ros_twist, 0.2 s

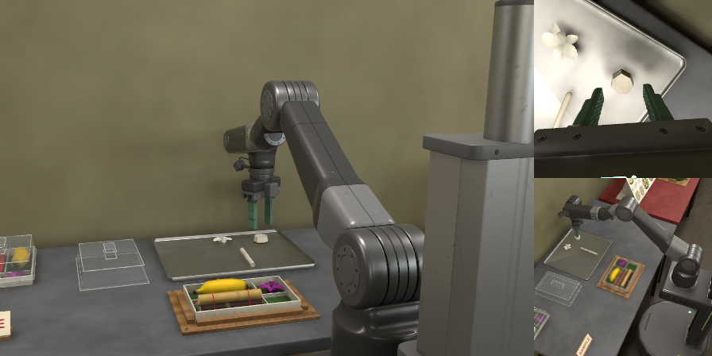R 784 -81 60, 0 0 -100, 49 -87 0, 53. Base. Camera -664 474 504, 91 -36 -20, -36 -93 2

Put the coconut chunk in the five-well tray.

twist: {linear: {x: 0.005, y: 0.001, z: -0.110}, angular: {x: 0.00, y: 0.00, z: 0.02}}
gripper: {position: 0.053}
cmd_vel: {linear: {x: 0.000, y: 0.000}, angular: {z: 0.00}}
